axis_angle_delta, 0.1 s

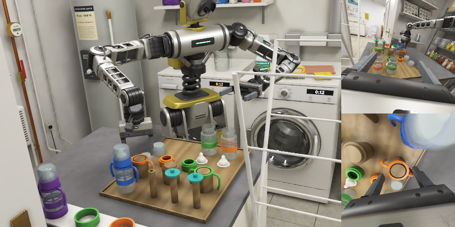R 451 -464 96, 0 0 -100, -30 -95 0, 78. L 376 -17 195, 33 -94 -1, -94 -33 0, 110. Base. Camera 1519 -789 655, -86 37 -36, 42 91 -8

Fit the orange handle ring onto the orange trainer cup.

right position: 0.1 0.0 -1.4; rotation: -0.02 -0.95 0.30 0.1
left position: 0.0 0.0 0.0; gripper: 11.0
base: 0.0 0.0 0.0
